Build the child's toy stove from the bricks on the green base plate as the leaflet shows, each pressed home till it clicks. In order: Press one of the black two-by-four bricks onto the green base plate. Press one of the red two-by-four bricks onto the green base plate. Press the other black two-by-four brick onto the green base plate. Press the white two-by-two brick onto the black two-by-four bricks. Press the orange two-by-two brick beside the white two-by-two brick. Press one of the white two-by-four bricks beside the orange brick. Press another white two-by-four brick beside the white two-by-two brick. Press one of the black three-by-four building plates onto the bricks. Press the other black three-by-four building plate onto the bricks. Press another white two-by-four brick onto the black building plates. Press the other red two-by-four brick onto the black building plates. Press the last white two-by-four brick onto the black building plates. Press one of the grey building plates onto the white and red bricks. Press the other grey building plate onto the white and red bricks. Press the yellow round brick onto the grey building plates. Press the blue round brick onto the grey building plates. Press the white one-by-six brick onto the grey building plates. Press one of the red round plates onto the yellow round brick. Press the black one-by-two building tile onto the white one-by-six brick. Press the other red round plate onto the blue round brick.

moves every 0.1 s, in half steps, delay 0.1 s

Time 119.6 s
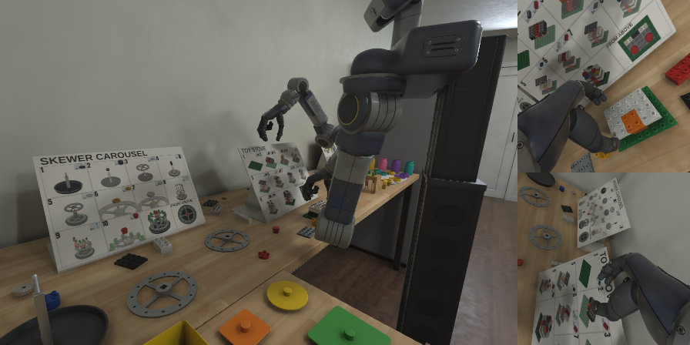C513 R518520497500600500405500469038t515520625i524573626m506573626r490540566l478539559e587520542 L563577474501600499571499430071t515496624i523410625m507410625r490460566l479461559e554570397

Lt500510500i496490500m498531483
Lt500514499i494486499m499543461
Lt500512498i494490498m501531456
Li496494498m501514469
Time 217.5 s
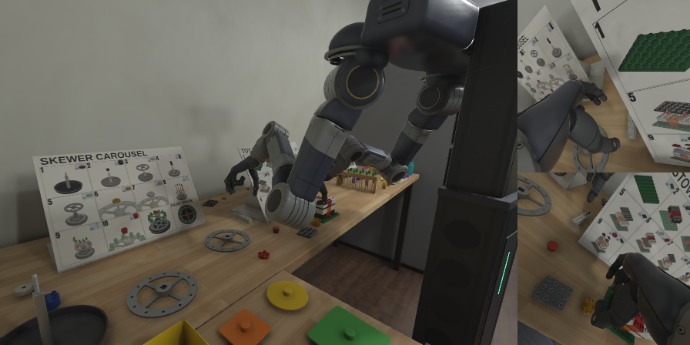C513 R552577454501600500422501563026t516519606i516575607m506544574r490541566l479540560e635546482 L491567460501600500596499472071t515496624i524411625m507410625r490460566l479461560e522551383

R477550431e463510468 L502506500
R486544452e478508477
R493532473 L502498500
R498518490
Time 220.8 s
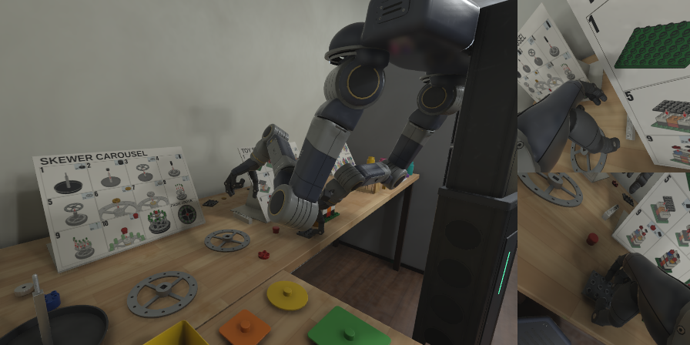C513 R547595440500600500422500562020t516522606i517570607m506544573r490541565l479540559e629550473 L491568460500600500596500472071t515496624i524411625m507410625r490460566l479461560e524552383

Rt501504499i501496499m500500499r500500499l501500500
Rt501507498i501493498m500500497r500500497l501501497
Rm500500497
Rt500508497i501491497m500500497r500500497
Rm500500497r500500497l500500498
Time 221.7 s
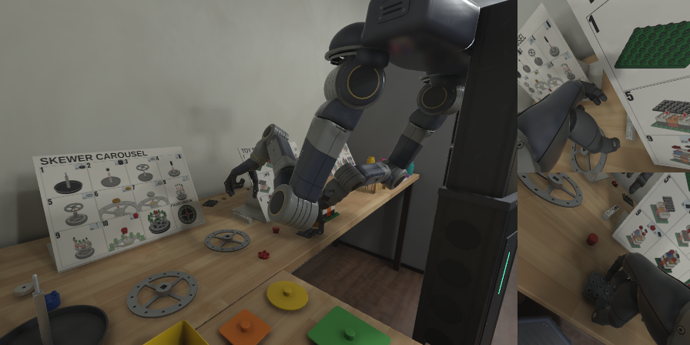C513 R547595440500600500422500562020t517523607i517570608m506544567r490540559l479540554e629550473 L491568460500600500596500472071t515496624i524411625m507410625r490460566l479461560e524552383

R502484500
R502476501500498500500t501508498m500501498l500501498
R505470503500494500500m500501498r499501499
R506464509500486500500e504488524
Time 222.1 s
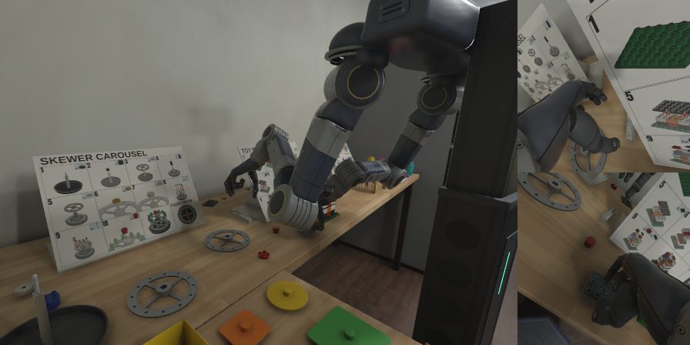C513 R547591440500600500421500561020t516523607i517570608m506544564r490541557l478541552e629550474 L491568460500600500596500472071t515496624i524411625m507410625r490460566l479461560e524552383

R510460514500480500500e510484535
R513462520500472500500r500501499e520480542
R514466523500466500500
R514470525500464500500
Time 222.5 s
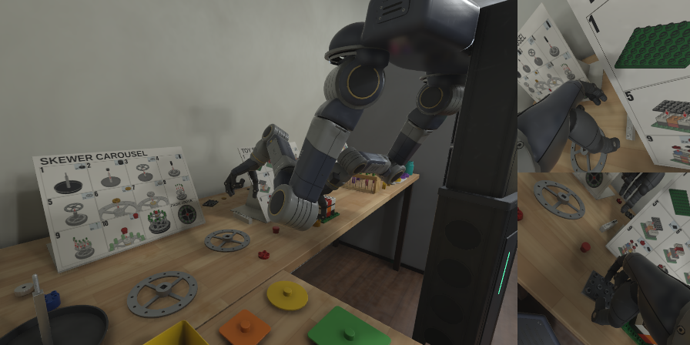C513 R549583444500600500411500546020t517523607i517570608m506545563r490542556l478542551e632547481 L491568460500600500596500472071t515496624i524411625m507410625r490460566l479461560e524552383

R516474525500464500500
R517476527500464500500
R517478529500464500500
R517480529498464500500e533448554
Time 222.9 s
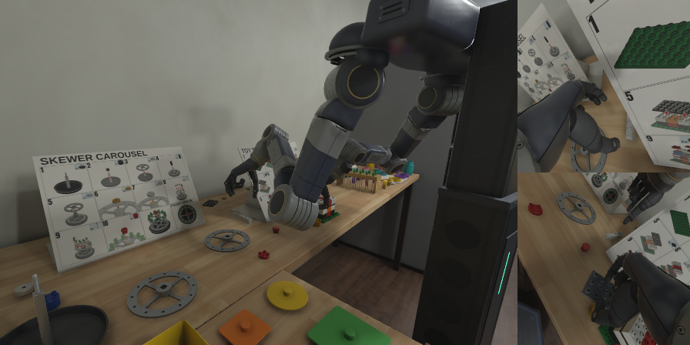C513 R552577450500600500402500520020t517523607i517570608m506545563r490543556l478542551e639540492 L491568460500600500596500472071t515496624i524411625m507410625r490460566l479461560e524552383

R517482529498466500500e531442552
R518482531500466500500
R517484529500464500500
R515486529498464500500
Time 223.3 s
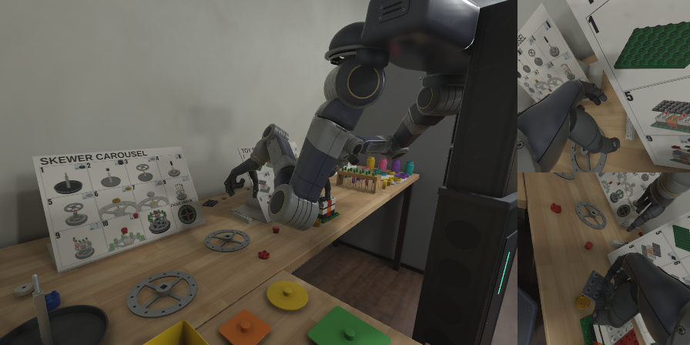C513 R556573457500600500400500492020t517523607i517570608m506545563r490543556l478542551e646527503 L491568460500600500596500472071t515496624i524411625m507410625r490460566l479461560e524552383

R516488531498464500500
R518488531500464500500
R518490531500464498500
R518492531500464498500
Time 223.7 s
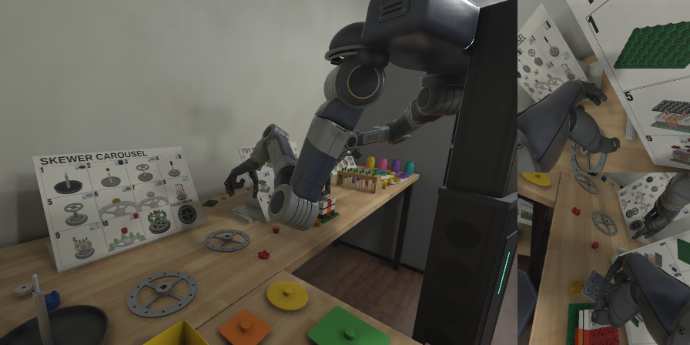C513 R559571464500600499406500465020t517523607i517570608m506545563r490543556l478542551e651512511 L491568460500600500596500472071t515496624i524411625m507410625r490460566l479461560e524552383

R518496531500464500500
R517500529498464500500
R515502527498466500500e506494501
R514508523500468500500e504504499
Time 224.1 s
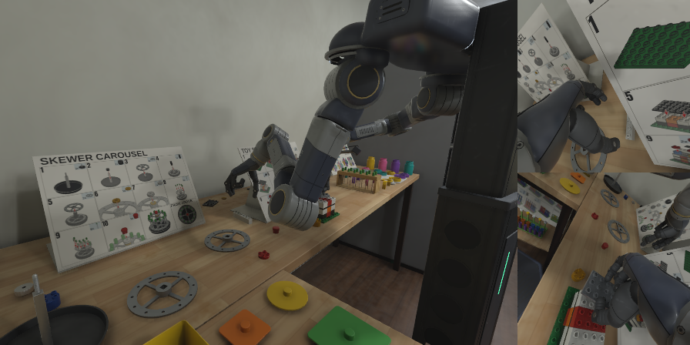C513 R563570471501600499419500441020t517523607i517570608m506545563r490543556l478542551e653504514 L491568460500600500596500472071t515496624i524411625m507410625r490460566l479461560e524552383

R513514520500472500500e501516496
R509518512500482500500e499516496
R505518505500490500500e497512497
R504512499
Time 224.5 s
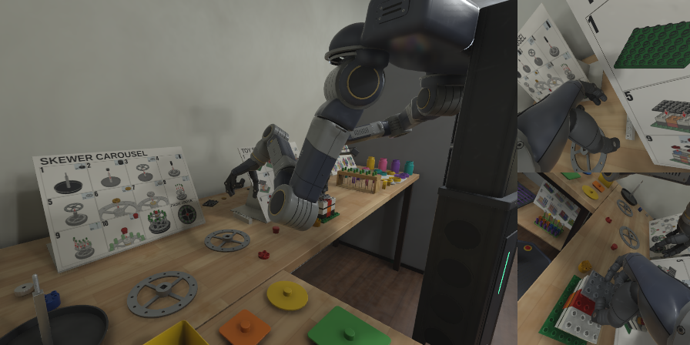C513 R565574475501600499431500428020t517523607i517570608m506545563r490543556l478542551e654505514 L491568460500600500596500472071t515496624i524411625m507410625r490460566l479461560e524552383

hold
R502500500
Rt500509497r500501500
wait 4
R500498498
hold
hold
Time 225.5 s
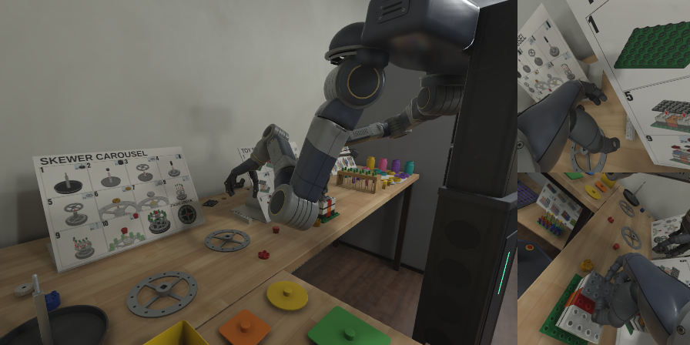C513 R565575476501600499432500427020t517523607i517570608m506545563r490543556l478542551e654506513 L491568460500600500596500472071t515496624i524411625m507410625r490460566l479461560e524552383

hold
R502502500
R500506500502500500500
R500506500
R501504498
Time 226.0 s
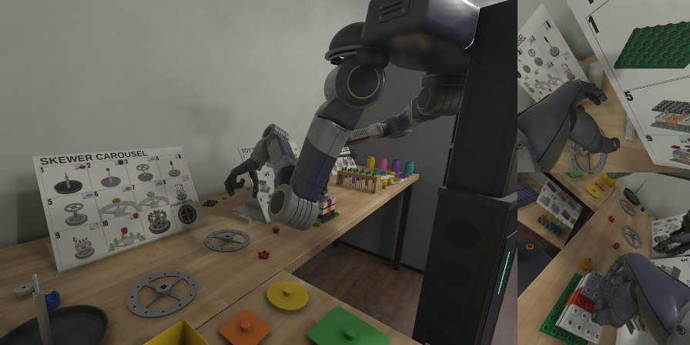C513 R565576476501600500431500427020t517523607i517570608m506545563r490543556l478542551e653507513 L491568460500600500596500472071t515496624i524411625m507410625r490460566l479461560e524552383

R501504498
R501506498
R501510498
R501516498
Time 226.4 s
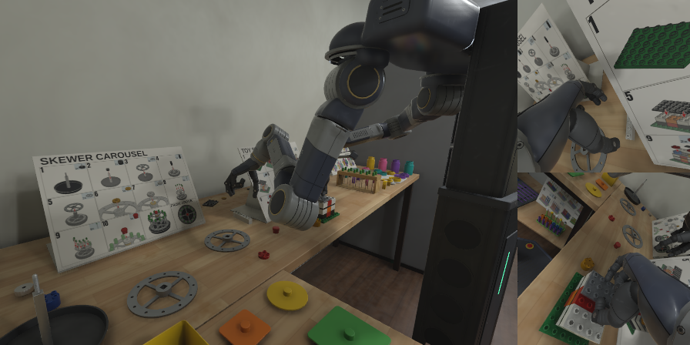C513 R565576476501600500431500427020t517523607i517570608m506545563r490543556l478542551e653507513 L491568460500600500596500472071t515496624i524411625m507410625r490460566l479461560e524552383

R501516498
hold
hold
R501506498
R501500498500500500500t500507499i501493499
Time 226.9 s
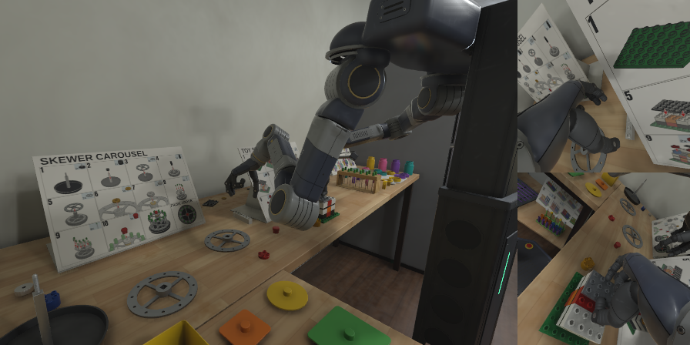C513 R565577476501600499431500427020t517523606i517570607m506545563r490543556l478542551e653508513 L492568460500600500596500472071t515496624i524411625m507410625r490460566l479461560e524552383

Rt500502499i500498499
Rt500499499i500501499
Rt500497500i500503500
Ri500502500
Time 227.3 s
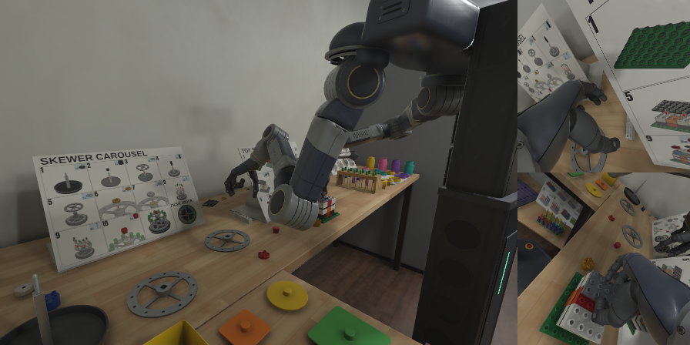C513 R565577476501600499431500427021t517522606i517570607m506545563r490543556l478542551e653508513 L491568460500600500596500472071t515496624i524411625m507410625r490460566l479461560e524552383

Rt500499500
R502498500i500502500m500500501r500499501l500500501
R502494500i500501500
R500488500t500504500i500496501m500499511r500497510l501497509
R496488501t500505501i500496501m500499511
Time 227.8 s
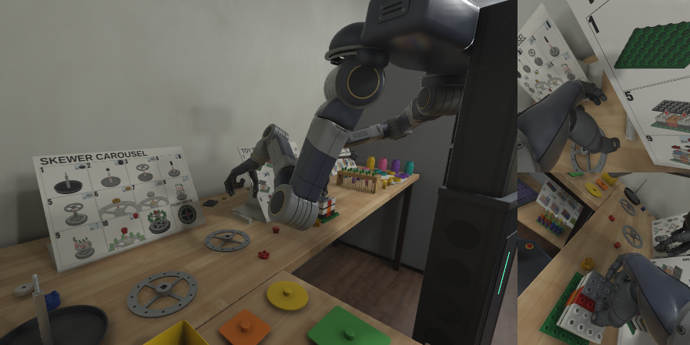C513 R565576476501600499431500427024t517520606i517573607m506545563r490542557l478542552e653508513 L491568460500600500596500472071t515496624i524411625m507410625r490460566l479461560e524552383

R494492499502500501500t500504500i500496500
Rt500503500i500495500
R501498498500500500500
Rt501502500i501495500
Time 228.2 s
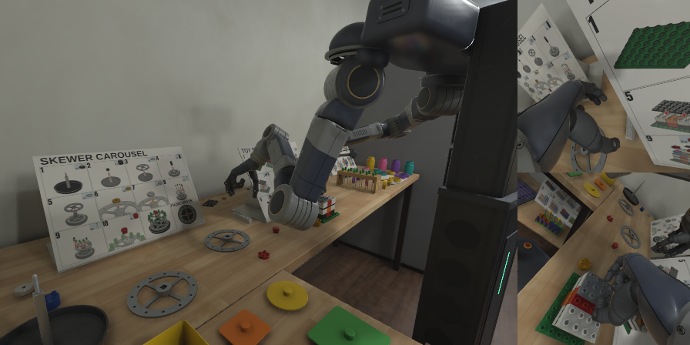C513 R564575476500600500431500427016t517525606i517568608m506544574r490540566l479539560e653507513 L491568460500600500596500472071t515496624i524411625m507410625r490460566l479461560e524552383

Rt501502500i501495500
Rt501503500i501495500
Rt500503500i500495500
Rt500504500i500495500
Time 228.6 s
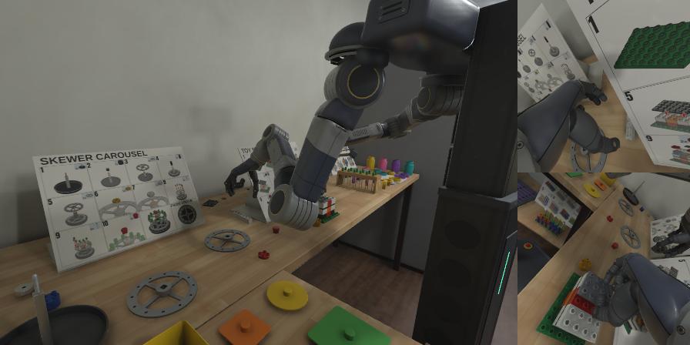C513 R564575476500600500431500427010t518528606i518562608m506544574r490540566l479539560e653507513 L491568460500600500596500472071t515496624i524411625m507410625r490460566l479461560e524552383

R500500498t500504500i501495500
R500502498t500504500i501495500
Rt500504500i501495500
R502502500t500503500i500495500
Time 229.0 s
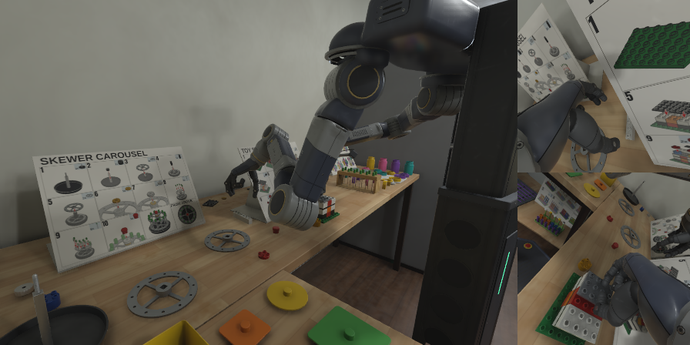C513 R564575476500600500431500427003t518533607i519556608m506544574r490540566l479539560e653507513 L491568460500600500596500472071t515496624i524411625m507410625r490460566l479461560e524552383

R502506500t500503500
R501512498t500503500e498502500
R501516498t500504500e496500501
R501520498t500501499i500498499l500501499e498506499
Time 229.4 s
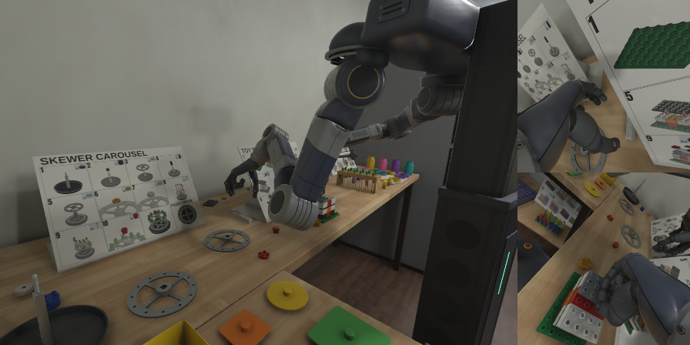C513 R564576476500600500431500427000t518536606i519551608m506544574r490540566l479539560e653507513 L491568460500600500596500472071t515496624i524411625m507410625r490460566l479461560e524552383

R501526498t501503499i501496499m500500498r500500498l500501498e497516495
R501530498m500500497r500500497l501500497
R501532498t501503500i500498500m500500497l501500497
R504536499i500499501m500500497r500500497
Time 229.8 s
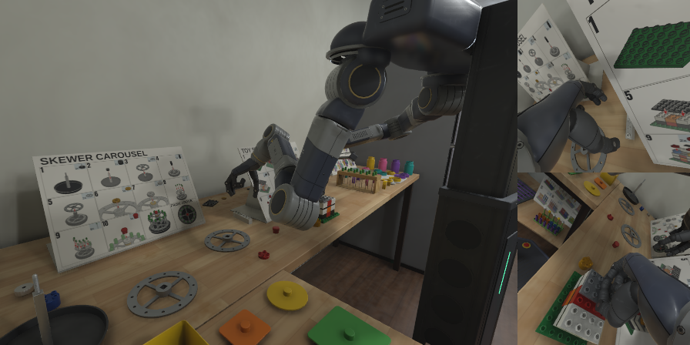C513 R563577476499600500431499428000t517537603i520548605m506544573r490540565l479539558e652508513 L492568460500600500596500472071t515496624i524411625m507410625r490460566l479461560e524552383

R504542499
Rt501503501i500498501m500500497r500500497l500501498
Rt501504501i500497501m500500497
Ri500496501m500500497r500501497l500500498
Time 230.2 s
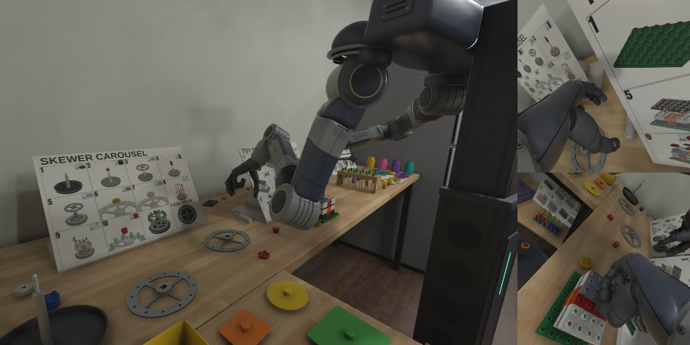C513 R563578476498600500431499428000t517537602i520549603m506544569r490540562l479540556e652509512 L492568460500600500596500472071t515496624i524411625m507410625r490460566l479461560e524552383

Rt501505501m500500497l500501498
R502536501
R502520500501500498500m500500497r500501498l500501498
R502504500500500500500
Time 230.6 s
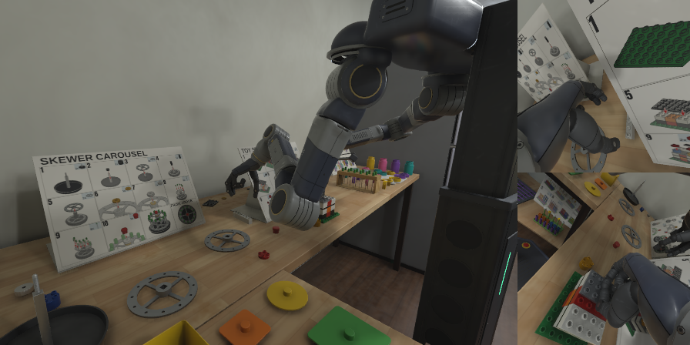C513 R563578476499600500431499427000t517537602i520549603m506544566r490541559l479541553e652509512 L492568460500600500596500472071t515496624i524411625m507410625r490460566l479461560e524552383

R502498500t501503501i500500501m500500501r500500501l501500500
R502494500t501498502i499508502m500500505l500500503
R501484498t500495503i498512502m500498507r500499507l501497505e499486504
R501474498t500494503i498511502m500500508l500498506e499480506
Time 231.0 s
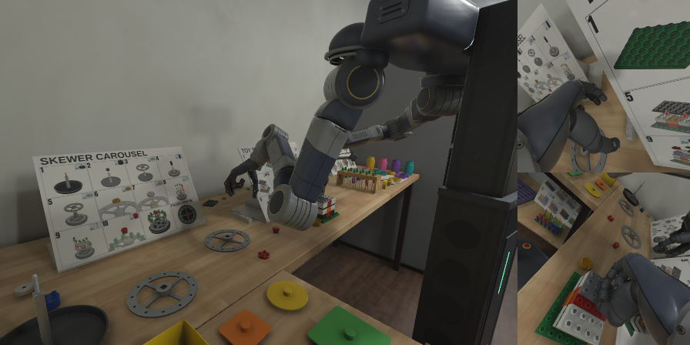C513 R563577476499600499432499427000t517538605i520551606m507544566r490541559l479541553e653509512 L491568461500600500596500472071t515496624i524411625m507410625r490460566l479461560e524552383

R500482498t500496501
Rr500500502l500500503
R502500500r500500502
hold
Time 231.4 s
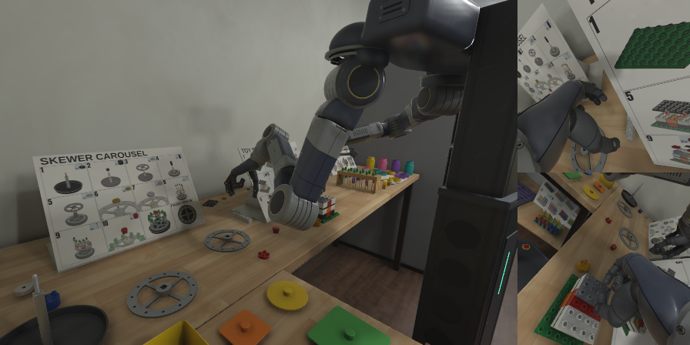C513 R563574476499600500431499427005t518532607i518561608m507544574r490540565l479539559e653506513 L491568460500600500596500472071t515496624i524411625m507410625r490460566l479461560e524552383

hold
Lt500502501i499497501m499506499
Lt500507501i496492501m498525490
Lt500512500i494490500m499540472
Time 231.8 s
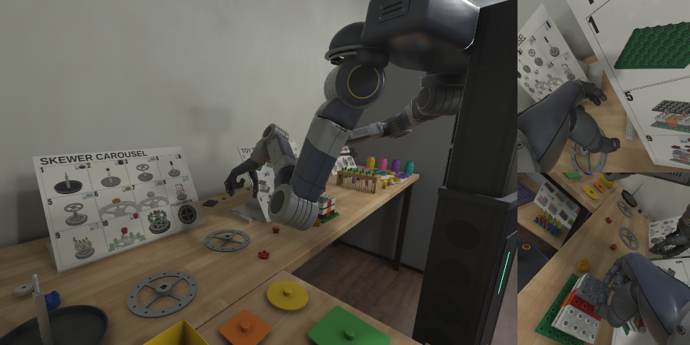C513 R564574476499600499431499427006t518532607i518562608m507544574r490540566l479539560e653506513 L491568460500600500596500472071t515497625i524409626m506414624r490460566l479461560e524552383

Lt500513498i493489498m500538458
Li495492498m503521465
hold
Lm500502493
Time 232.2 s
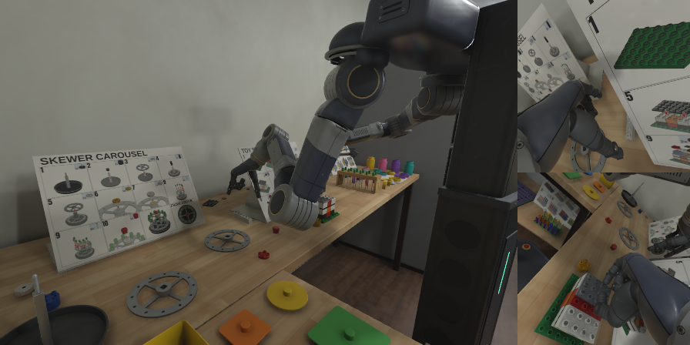C513 R564574476499600499431499427006t518532607i518562608m507544574r490540566l479539560e653506513 L491568460500600500596500472070t515511623i516395624m506456582r490460566l479461560e524552383

Lt500501500m500501494
Lm500500495
hold
R502496500 L500498500t500491501i499504501
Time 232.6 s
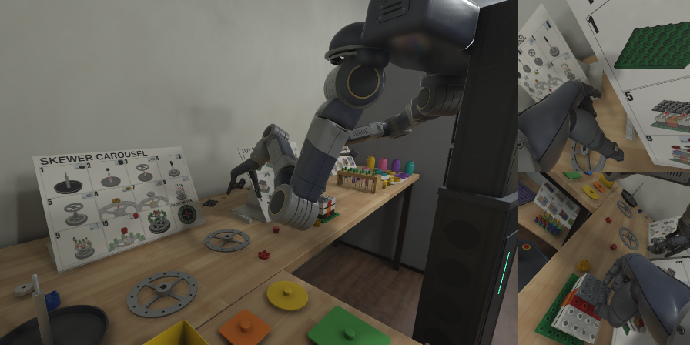C513 R563574476499600499431499427006t518532607i518562608m507544574r490540566l479539560e653506513 L491568460500600500596500472072t515512623i516395624m506457575r490460566l479461560e524552383

R500484502500504500500 L493490504502502500500t500489501i499511501
R501472506500508500500 L480482509504508499500t501487501i500511501
R504468518500514500500 L456482521506516499500t500490497i500513495
R505470530500522500500 L435486536507524496500t500489491i500512489e445472503
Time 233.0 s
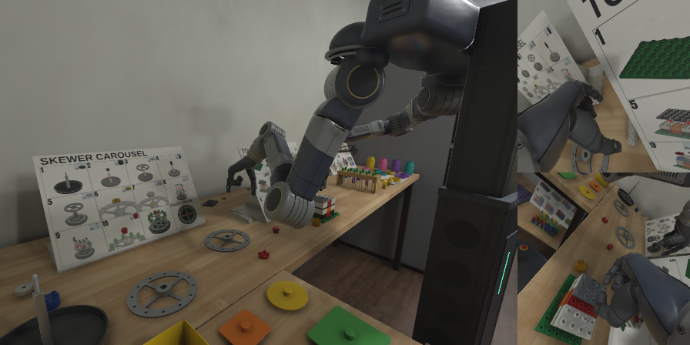C513 R564570477499600499428499430006t518532607i518562608m507544574r490540566l479539560e654504514 L488565463501600502595500468054t515500624i515406625m506456574r490460566l479461560e521551383

R506472542500530500500 L423488549509530496500t500489489i500510491e438464507
R507474548500534500500 L419486556511532495500t501489498i501506502m500500499r500500499l500500499e441462512
R511476553502536500500 L425482563513534493500t500500498i500502496m499500500r500499500l500499500e441456520
R511478553500536500500 L432478568513534493500t500499497i500501498m499500500e443452530
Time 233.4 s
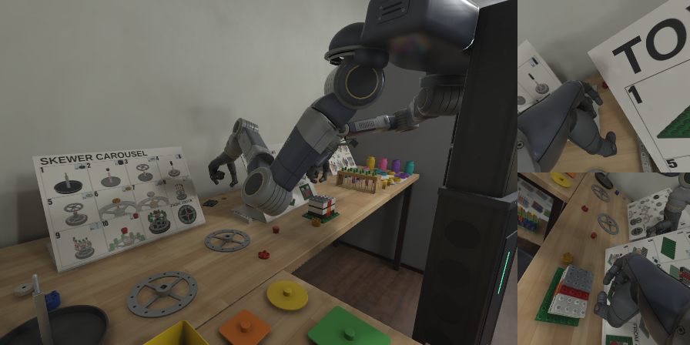C513 R565564487499600500414499449006t518532607i518562608m507544574r490540566l479539560e661500514 L471563474506600507585499447034t516486617i515418619m506456574r490460565l479461559e509543385

R511480553500536500500 L440472576515532492500t500492495i501509495m500500498r500500499l500500499e446448542
R510482557500536500500 L450468584514530490500t501482495i502516497m501500497r500500497l501500497e451444553
R510484557500536500500 L459472586516524488500t500501498i500498499m501500501r500500501l501500500e462446565
R510484559502536500500 L465480587516518488500t500501500i500499499m501500500r500500499l501500500e476452570
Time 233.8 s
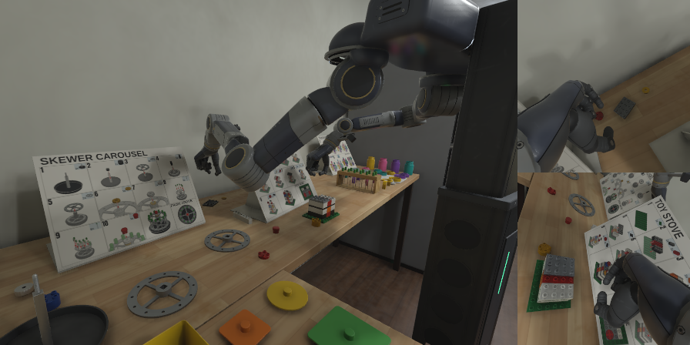C513 R567559500499600500403499475006t518532607i518562608m507544574r490540566l479539560e668495513 L458557492516598514570499428018t516476612i517431613m506456572r490460564l479461558e496531394

R510484559500536500500e512474499 L476496572514506488500t500507497i500495494m500500502r500500502l500500502e490466562
R511482561500536500500 L486514555510494491500t499506498i499495497e503484547
R510482559502536500500 L492534537509482494500i499494499e511504528
R510484559500536500500 L497550521509474494500
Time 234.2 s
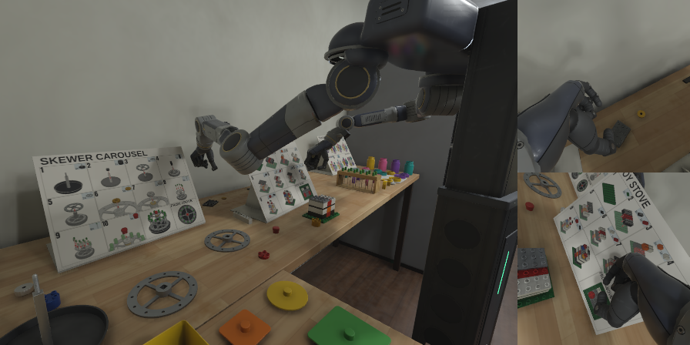C513 R569556514499600500400499503006t518532607i518562608m507544574r490540566l479539560e671489512 L453557508525594522568499427030t515484610i516423610m507457574r490460566l479461559e493523407

R511484561500536500500 L500562510509468494500t500502500
R511484561500536500500 L503566503507466496500
R511486563500536500500 L503568497505464497500
R511486563502536500500e491480506 L505566495505464497500
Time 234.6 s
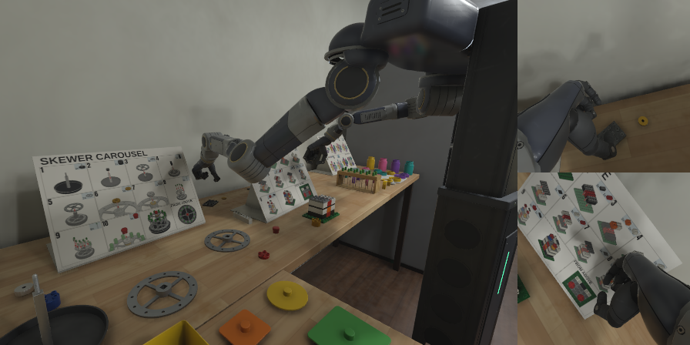C513 R571552528499600500405499531006t518532607i518562608m507544574r490540566l479539560e673486512 L453571510522592533584499446034t515487610i515420611m506456574r490460566l479461559e498530408

R509486562502534500500 L504562493506466499500
R509486562500534500500 L504558491504470501500
R511486561500536500500 L504544491504476499500
R511488561500536498500 L504528493502484500500
